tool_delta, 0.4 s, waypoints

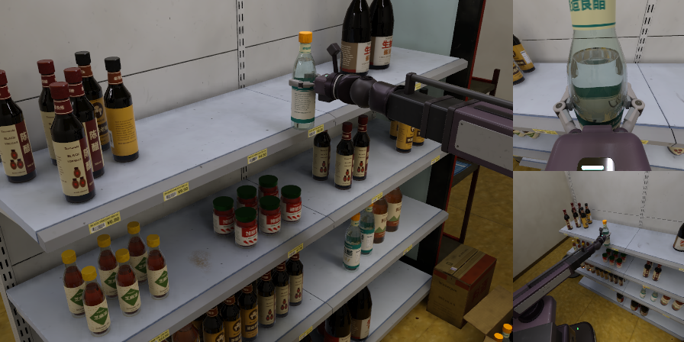R 107 378 1289, -78 1 62, 62 0 78, 60. Camera 1247, -1 45 89, 100 1 0

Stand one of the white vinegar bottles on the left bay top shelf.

R501394605512500500490
